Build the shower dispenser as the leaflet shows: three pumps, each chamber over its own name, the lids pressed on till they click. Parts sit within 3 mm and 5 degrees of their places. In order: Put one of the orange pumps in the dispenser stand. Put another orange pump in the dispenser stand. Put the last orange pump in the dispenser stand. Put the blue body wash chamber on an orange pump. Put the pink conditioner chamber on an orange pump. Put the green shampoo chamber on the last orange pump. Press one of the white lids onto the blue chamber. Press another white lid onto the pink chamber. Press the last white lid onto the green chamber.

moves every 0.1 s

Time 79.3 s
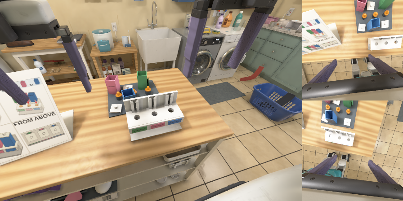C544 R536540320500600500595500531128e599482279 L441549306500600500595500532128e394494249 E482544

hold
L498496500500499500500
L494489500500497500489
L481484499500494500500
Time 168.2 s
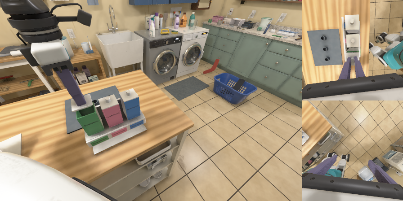C543 R585540274500600500592500462128e605482202 L445563316499600501558501418015e379523294 E523543

L502510498
L501504500
L500501500
hold
hold
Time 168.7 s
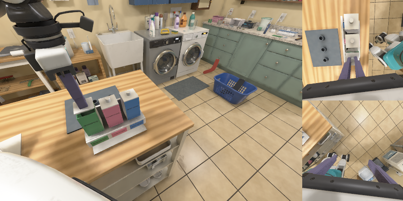C543 R585540274500600500592500462128e605482202 L445565316500600500558500419015e378524294 E523543

L500503499
L500507499499500501500
L499508499
L500508500
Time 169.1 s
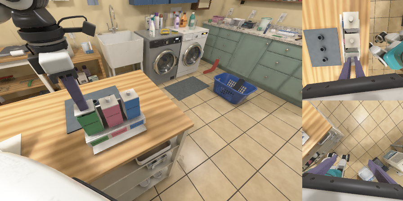C543 R585540274500600500592500462128e605482202 L445567315499600499558500419015e378524294 E523543

L500508500
L500508500
L500507500
L500510500
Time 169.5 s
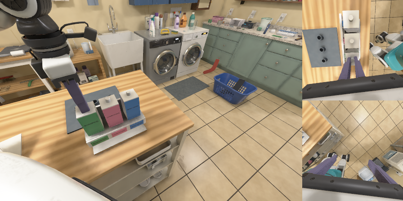C543 R585540274500600500592500462128e605482202 L445570316499600500558501419015e378525294 E523543

hold
hold
hold
L499505500
L499502500499500500515
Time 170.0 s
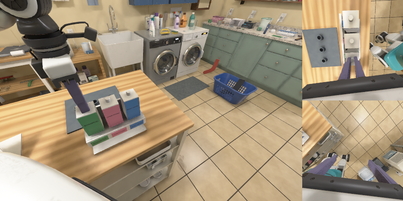C543 R585540274500600500592500461128e605482202 L445569315499600500558500419014e378525294 E523543

L499501500
hold
hold
hold
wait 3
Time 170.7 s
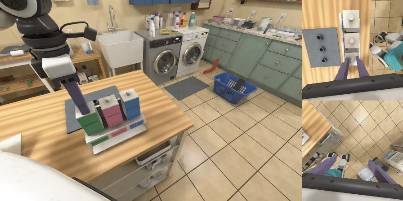C543 R585540274500600500592500462128e605482202 L445570315499600499558500419030e378525294 E523543

L500492500
L499482502
L495477512
L490477524500500500517e503490501
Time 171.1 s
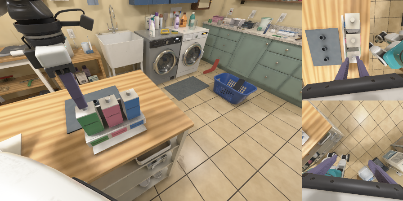C543 R585540274500600500592500462128e605482202 L444564316499600499558500419029e379523295 E523543

L484484536500500499500
L480492544501500499534
L478498545
L480500542
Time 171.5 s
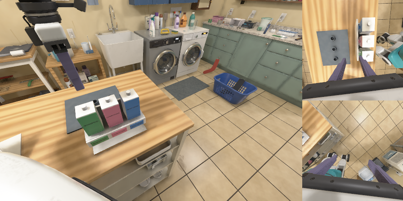C543 R585540274500600500592500462128e605482202 L436558335501600499558499419063e380522296 E523543

L486501531
L491501520
L496501510
hold
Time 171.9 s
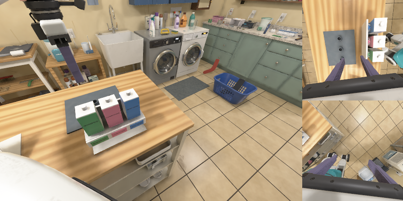C543 R585540274500600500592500462128e605482202 L431558345500600499558499419063e382521298 E523543

L500500500
hold
hold
hold
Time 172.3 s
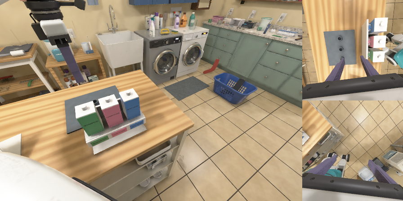C543 R585540274500600500592500462128e605482202 L431558345500600500558500419063e382521298 E523543

hold
hold
hold
hold
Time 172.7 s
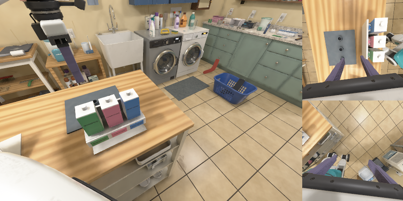C543 R585540274500600500592500462128e605482202 L431558345500600500558500419063e382521298 E523543

hold
hold
hold
hold
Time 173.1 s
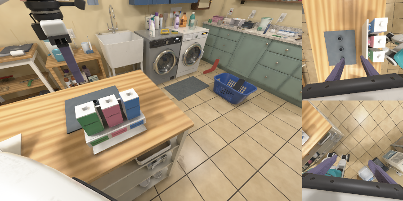C543 R585540274500600500592500462128e605482202 L431558345500600500558500419063e382521298 E523543

done
